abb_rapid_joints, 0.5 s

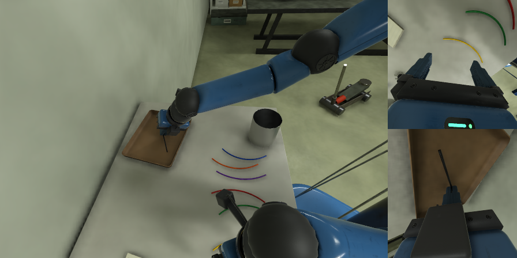R joints -17 51 26 -25 -52 -82, 777 -85 31, 52 -19 -83, 82 37 43, 2. L joints 8 12 108 3 -114 112, 505 266 80, 10 -3 -99, -87 -48 -8, 94. Torso joints 709. Camera 558 341 563, 16 -64 -75, -98 -18 -6
T_ROB_R: MoveAbsJ [-16.6,50.9,26.5,-24.9,-52.2,-81.6], vmax, fine, tool0;
T_ROB_R: g_MoveTo 2.3;
T_ROB_L: MoveAbsJ [8.2,12.2,107.6,2.9,-114.1,111.8], vmax, fine, tool0;
T_ROB_L: g_MoveTo 94.0;
Set_torso [709.0];

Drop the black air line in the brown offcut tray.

T_ROB_R: MoveAbsJ [-16.7,51.1,26.0,-25.0,-51.9,-81.4], vmax, fine, tool0;
T_ROB_R: g_MoveTo 18.3;
T_ROB_L: MoveAbsJ [8.2,12.1,107.5,2.9,-114.0,111.8], vmax, fine, tool0;
